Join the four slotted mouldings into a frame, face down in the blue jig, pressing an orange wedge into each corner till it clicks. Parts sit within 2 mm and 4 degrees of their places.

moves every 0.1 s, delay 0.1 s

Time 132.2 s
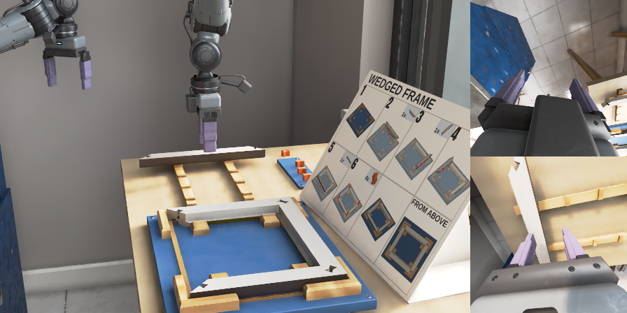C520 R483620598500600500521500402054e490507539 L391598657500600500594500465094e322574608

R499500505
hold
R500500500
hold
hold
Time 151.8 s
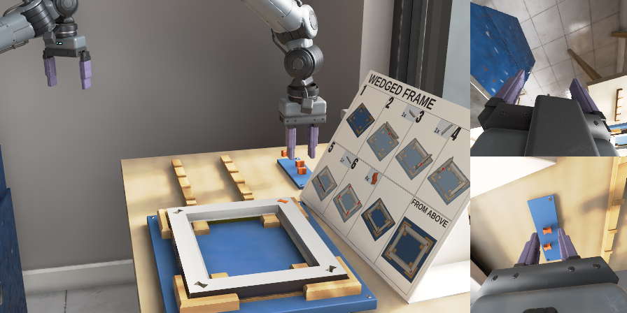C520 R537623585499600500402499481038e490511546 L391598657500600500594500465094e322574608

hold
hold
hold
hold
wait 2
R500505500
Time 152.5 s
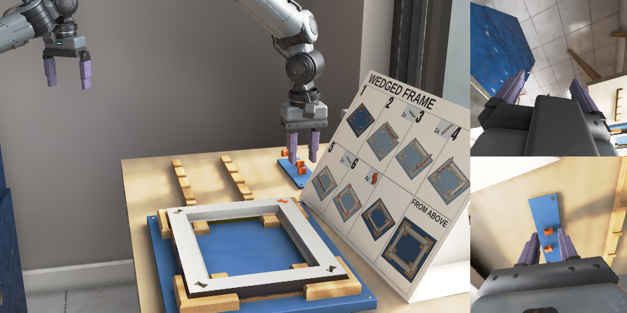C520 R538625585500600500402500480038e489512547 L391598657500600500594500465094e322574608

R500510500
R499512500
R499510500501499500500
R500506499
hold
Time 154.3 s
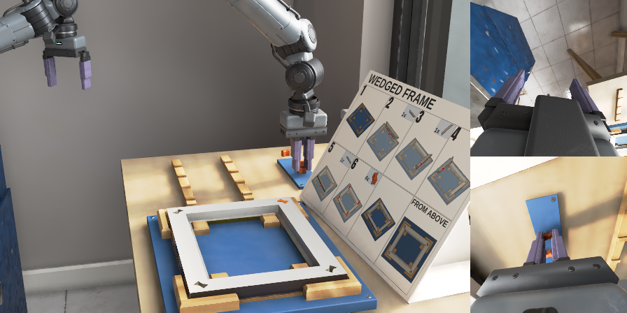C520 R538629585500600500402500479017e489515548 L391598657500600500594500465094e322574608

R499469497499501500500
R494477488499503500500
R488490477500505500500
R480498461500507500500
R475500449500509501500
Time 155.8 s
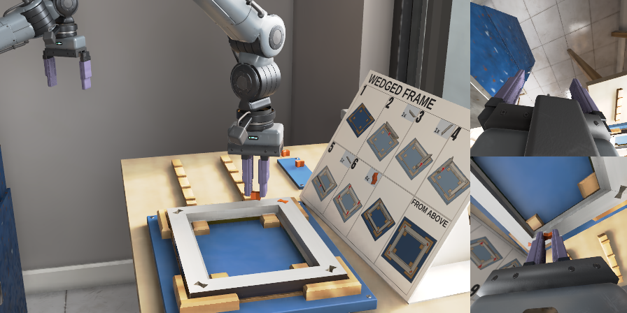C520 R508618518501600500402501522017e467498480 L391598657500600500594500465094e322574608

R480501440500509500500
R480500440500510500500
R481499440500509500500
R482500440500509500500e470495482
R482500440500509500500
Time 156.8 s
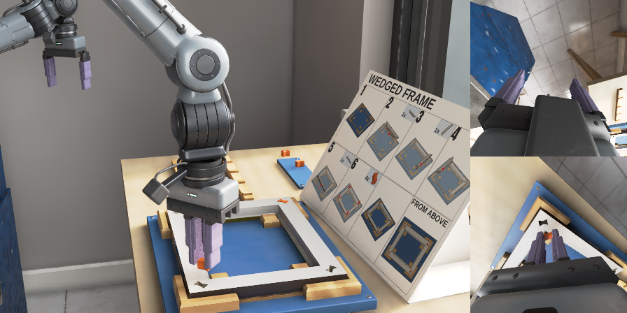C520 R487618455500600500415500553017e438492460 L391598657500600500594500465094e321574608

R499504496
hold
hold
hold
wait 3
R501502501501500499500
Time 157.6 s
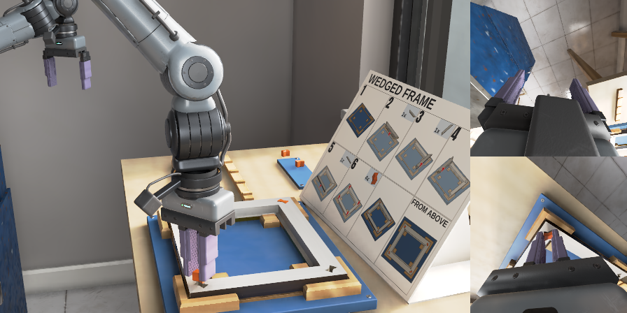C520 R486619451500600500416500555017e437493460 L391598657500600500594500465094e321574608

R502504501
R501506500501500500500
R500507500
R500507500
R500506501
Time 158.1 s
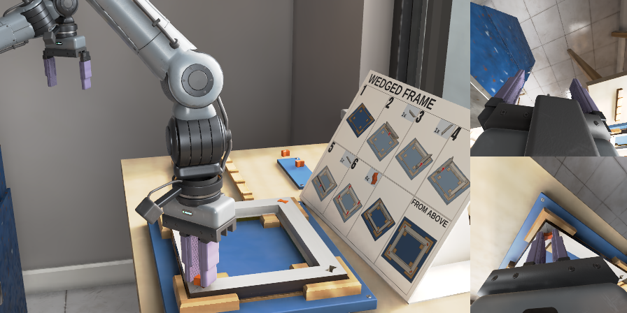C520 R487622451500600501416500555017e437495460 L391598657500600500594500465094e321574608

hold
R500501500
hold
hold
hold
R500500500500500500510
R500500500500500500508
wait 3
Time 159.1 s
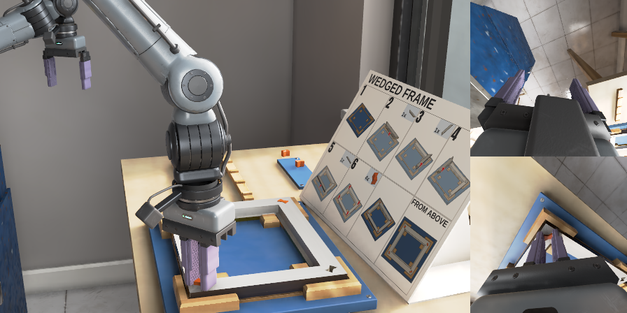C520 R487623451500600501416500555017e438496460 L391598657500600500594500465094e322574608

hold
R500498500
R500495500
R498495502
R493497505501500501500
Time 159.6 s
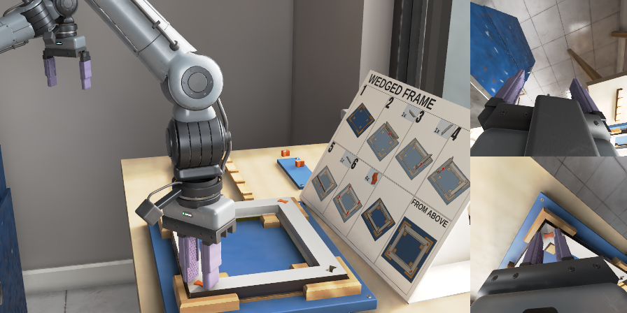C520 R487622451500600501416500555025e438496460 L391598657500600500594500465094e321574608

R491499506501500502500
R492502505
R496505503
R498508501
R500509501
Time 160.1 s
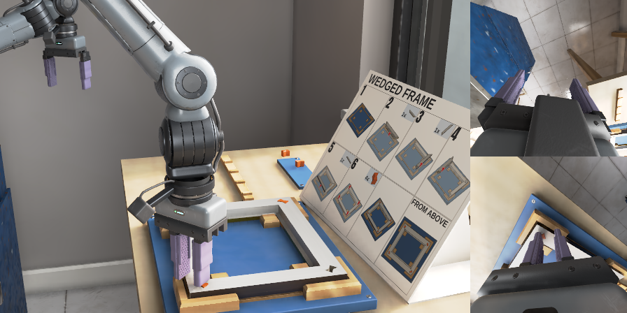C520 R483623454499600502416498555025e436495460 L391598657500600500594500465094e321574608

R500510501
R499511501501500501500
hold
hold
hold
hold
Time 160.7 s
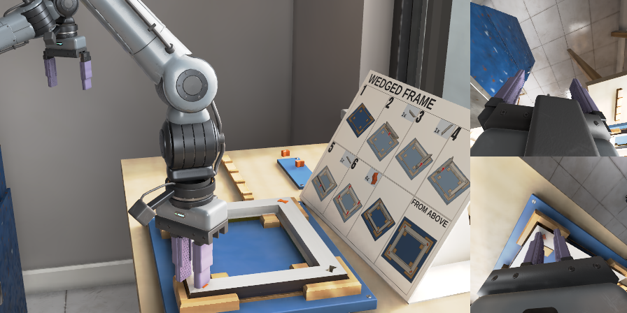C520 R483623454499600502416498555023e436496460 L391598657500600500594500465094e321574608

hold
R499504502501500501515
R499498503
R503492510500498500500
R508488521500496500500e509486505
R516493540501493500500e520487510
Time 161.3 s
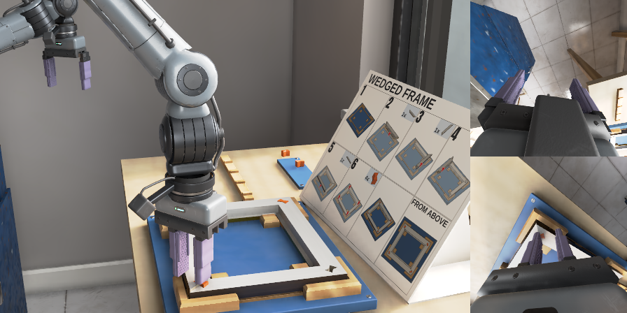C520 R484621456499600502415498553037e437494460 L391598656500600500594500465094e322574608

R519498551501490500500
R521500557500489500500
R521500558500489500500
R522500559500489499500
R522500558500489499500e529507519
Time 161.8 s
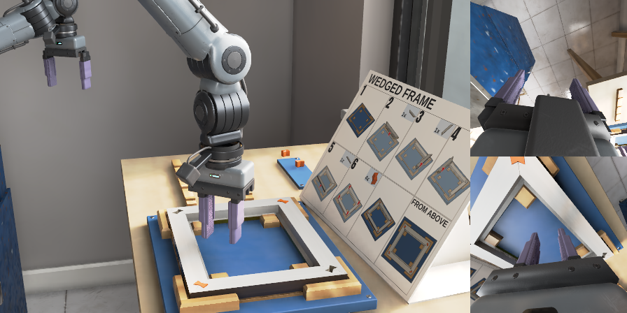C520 R495620485499600502407498536038e450491467 L391598657500600500594500465094e322574608

R522500558500489500500e530510522
R522500559500489500500e532511527
R522500559500489500500e531512529
R521500558500489499500
R522500558500489499500
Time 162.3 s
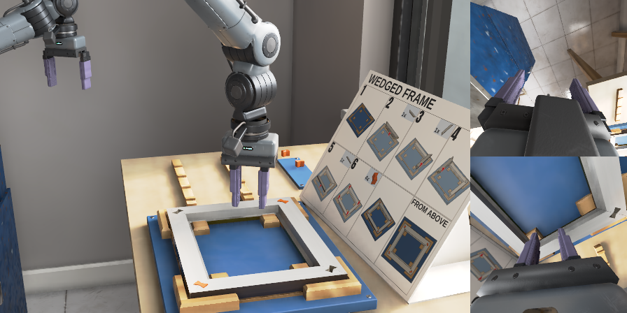C520 R506620514499600502402498518038e467497480 L391598657500600500594500465094e322574608

R522500558500489500500
R522500558500489500500
R521500558499489499500
R521500558499489499500
R522500559500489500500
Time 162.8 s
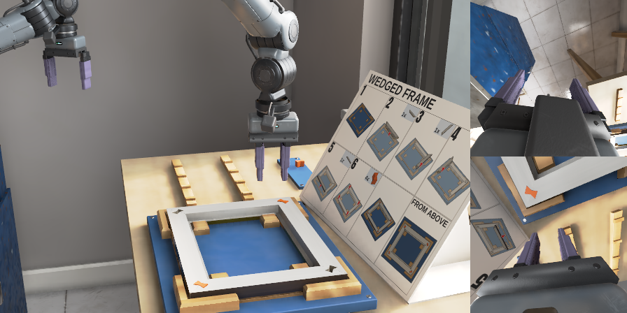C520 R519620549500600501400500495038e482501502 L391598657500600500594500465094e322574608

R522500559500489500500
R522500558500489499500e512507556
R522500558500489499500
R523499558500489499500
R519504551499490499500
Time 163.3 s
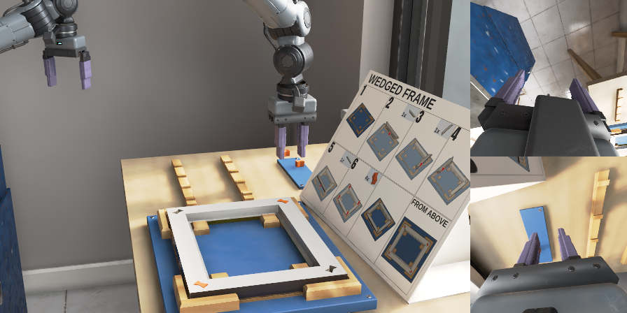C520 R532620581500600501403500474038e490507533 L391598657500600500594500465094e321574608

R515508543499492499500
R509512526500495500500
R505514511
R503510501500500499500
hold
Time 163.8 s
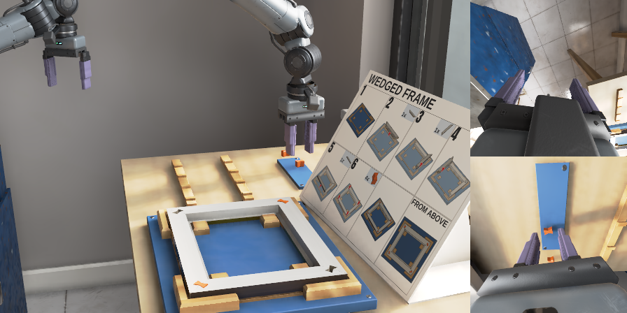C520 R538625597500600500407499464038e487515558 L391598657500600500594500465094e321574608

hold
hold
hold
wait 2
R500505500
R500510500
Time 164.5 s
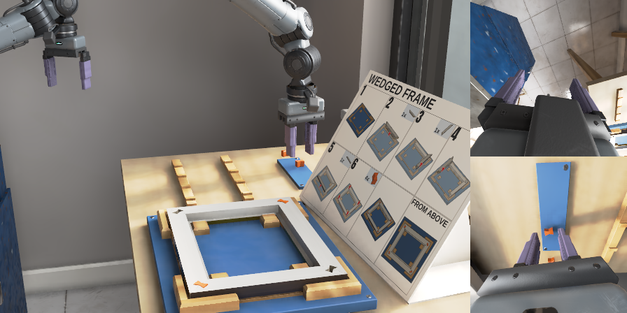C520 R538625597500600500407500464038e487515558 L391598657500600500594500465094e322574608

R499512500500499501500
R499511500
R500506500
hold
hold
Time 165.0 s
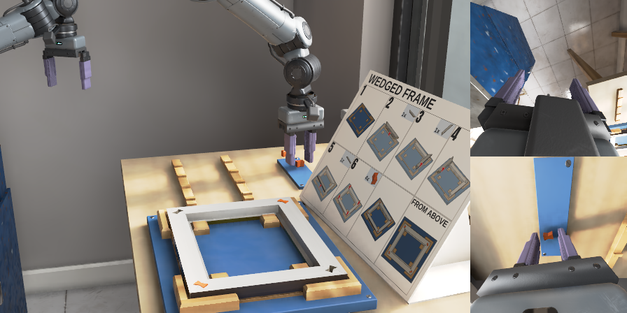C520 R537630597499600500407499463038e485519561 L391598657500600500594500465094e322574608

hold
hold
R500500500500500500462
hold
hold
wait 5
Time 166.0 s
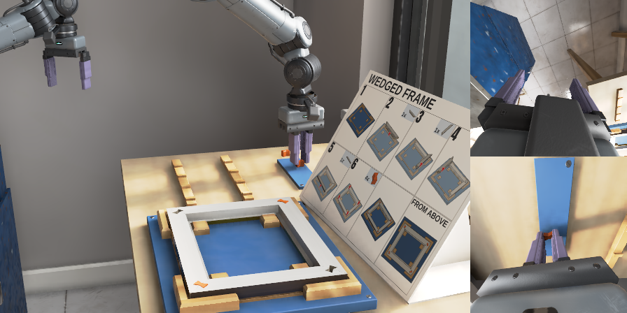C520 R538630597499600500407500463017e485519561 L391598657500600500594500465094e322574608

R500497500
R500490500
R500480500
R500470499
R495471493500499500500
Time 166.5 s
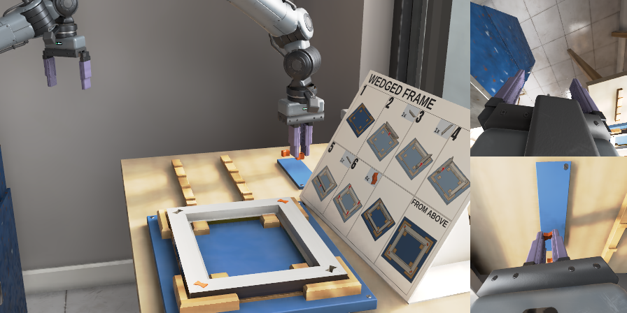C520 R537624597500600500407500463017e487516558 L391598657500600500594500465094e322574608

R488484484500497500500
R477495471500494500500
R468499459500491500500
R463500451500489501500
R460501449500489501500
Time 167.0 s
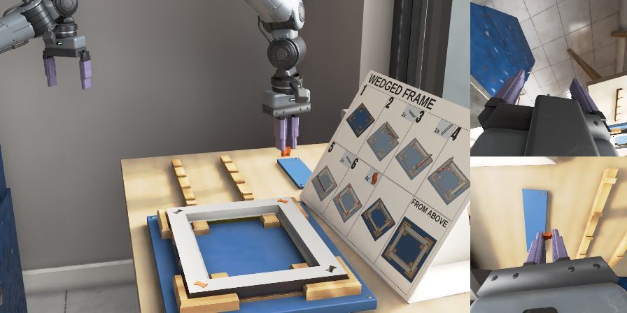C520 R526617582501600500412501453017e490507536 L391598657500600500594500465094e322574608

R459501450500489501500
R460501450500489501500e483495445
R460500450500489501500e480496446
R460500450500489500500e476496448
R460501449500489500500e473493451
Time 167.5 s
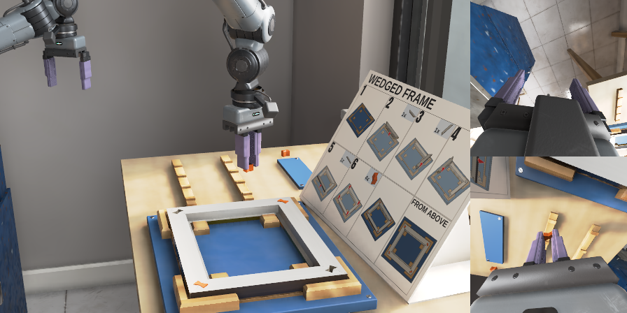C520 R504617555500600500423500436017e483503504 L391598657500600500594500465094e322574608

R460501450500489501500e470492454
R461500449500489501500
R461500449500489500500
R463500452500490500500e465484466
R466500458500491500500e467486472
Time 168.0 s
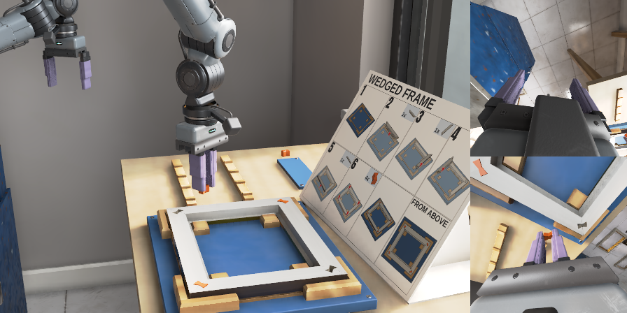C520 R482618527500600500438500421017e466497479 L391598657500600500594500465094e322574608

R475502468500493500500e476488481
R487504482500496500500e489494492
R496505494e497501498
hold
hold
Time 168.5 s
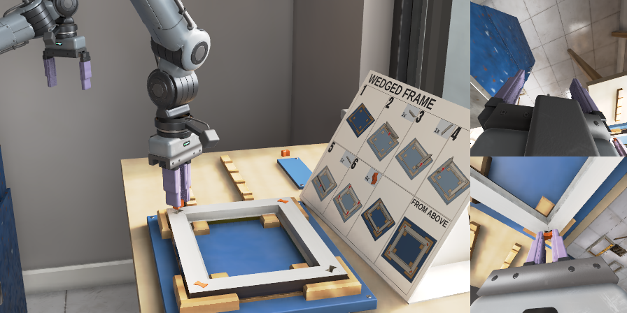C520 R473619515500600500445500416017e455492470 L391598657500600500594500465094e322574608

hold
R500500500
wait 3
R500503500500500501500
R499505500
R499507500500500501500
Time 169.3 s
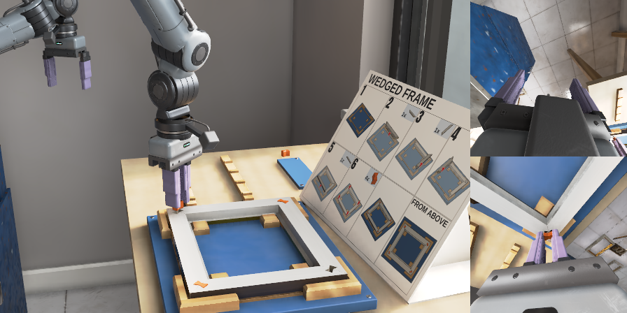C520 R473620515499600500445500416017e455493470 L391598657500600500594500465094e322574608

R500508500
R501507500
R500505499
R500503500
hold
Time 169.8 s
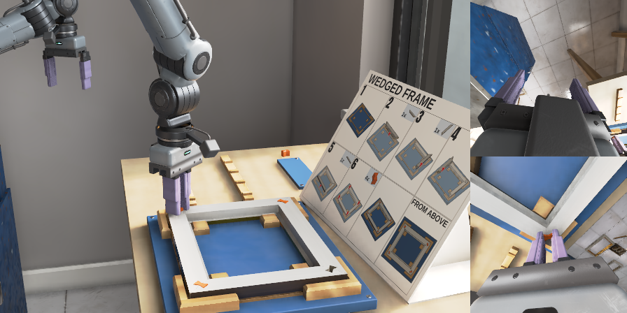C520 R473623515499600500445499416017e458494472 L391598657500600500594500465094e322574608

hold
hold
hold
R500500500500500500510
R500500500500500500508
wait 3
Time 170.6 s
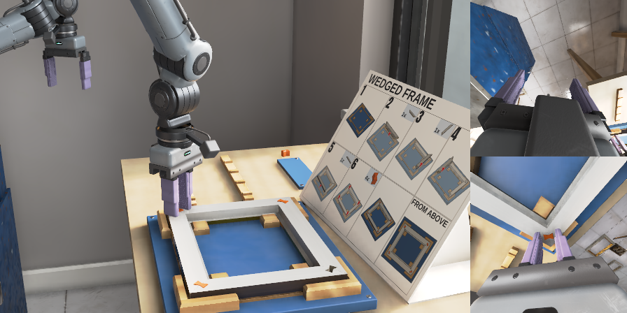C520 R473623515499600500445499416027e458495472 L391598657500600500594500465094e322574608

hold
R500498500
R500495500
R501495502
R504497507501500499500
R505499510502500499500
